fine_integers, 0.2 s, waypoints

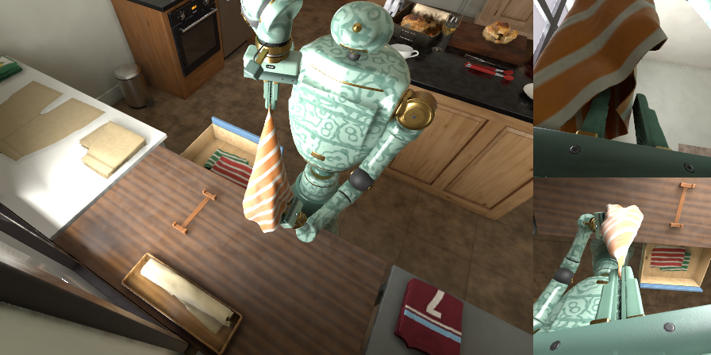R 429 -61 1497, 1 0 -100, 34 -94 0, 2. L 411 -44 1077, 8 -71 70, -99 -13 -1, 28. Base. Camera 872 202 1920, -50 -30 -81, -54 84 2
42873,-6091,149672,-30929,-5495,-92,192,41103,-4440,107733,6651,-6044,16072,2757,0,0,0

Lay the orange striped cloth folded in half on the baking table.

42866,-6073,149688,-30933,-5477,-97,221,41033,-4354,107691,6658,-6033,16045,1857,2,1,0
